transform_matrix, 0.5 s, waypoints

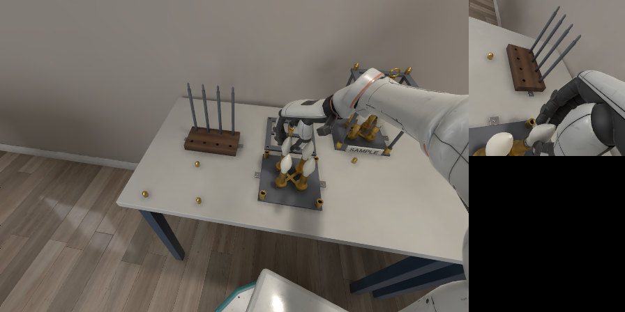R 532 252 979, 1 4 -100, 39 92 4, 24, tips 21 42 176, 34 87 178, 9 87 178, -15 61 80, -31 59 73. Base. Head 27 49. Camera 11 192 1487, 58 29 -76, 45 -89 0
matrix: -0.919 0.393 0.015 0.532 0.394 0.918 0.041 0.252 0.003 0.044 -0.999 0.979; gripper: 0.024; thumb: 0.021 0.042 0.176; index: 0.034 0.087 0.178; middle: 0.009 0.087 0.178; ring: -0.015 0.061 0.080; little: -0.031 0.059 0.073
base: 0.000 0.000 0.000
head: 0.464 0.861

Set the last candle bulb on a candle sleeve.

matrix: -0.703 0.711 0.023 0.532 0.711 0.702 0.035 0.252 0.009 0.041 -0.999 0.978; gripper: 0.008; thumb: 0.024 0.057 0.172; index: 0.032 0.078 0.175; middle: 0.008 0.079 0.175; ring: -0.015 0.062 0.079; little: -0.030 0.059 0.073
